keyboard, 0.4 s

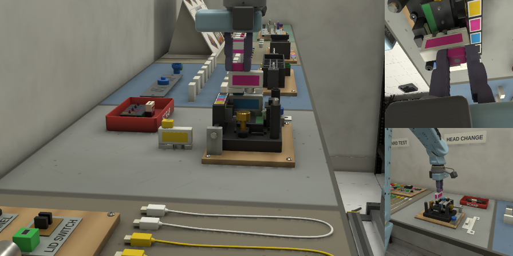R 84 148 921, 0 100 0, -99 0 14, 18. Base. Camera 1141, 0 27 96, 100 1 0

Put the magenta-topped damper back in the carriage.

> f14 x18
